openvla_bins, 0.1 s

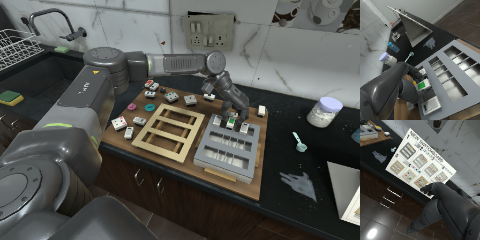R 558 306 130, 2 70 72, 41 -66 63, 96, tips 15 -12 123, 21 106 124, 4 106 125, -13 107 122, -28 104 102. L 190 3 639, 1 73 68, -92 -25 29, 19, tips 14 -29 124, 24 -62 126, 6 -63 125, -10 -43 56, -22 -41 51. Base. Head 38 44. Camera 542, -2 -70 -72

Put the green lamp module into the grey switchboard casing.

128 128 128 128 128 128 255 128 128 128 128 128 128 128 128 128 128 128 128 128 128 128 128 129 128 128 128 128 11 129 125 127 128 129 127 128 130 127 128 128 128 128 128 128 128 128 128 128 128
